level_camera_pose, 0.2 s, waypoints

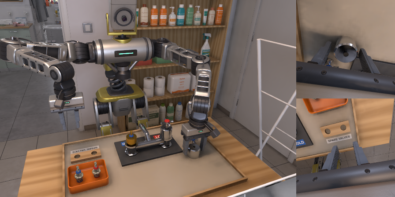R -276 442 656, 0 100 0, -94 0 -34, 36. L 198 561 673, 0 100 0, -94 0 -34, 67. Base. Camera 1437, 1 44 90, 100 -2 0
R431610414500600500406500466036 L550640418500600500406500466067 B500500500

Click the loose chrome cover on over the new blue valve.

L550643418500600500406500467067
